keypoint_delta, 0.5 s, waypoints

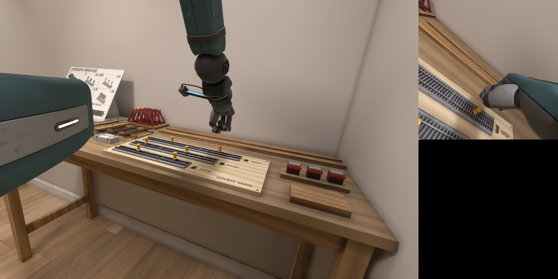R 51 158 583, 3 100 4, 49 -5 87, 0, tips 35 67 102, 20 41 67, 5 39 69. Base. Camera 226, 2 27 96, 100 -8 0

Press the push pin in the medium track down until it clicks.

R487525492494500491493502492t500498501i500501496m500501496 B500500500
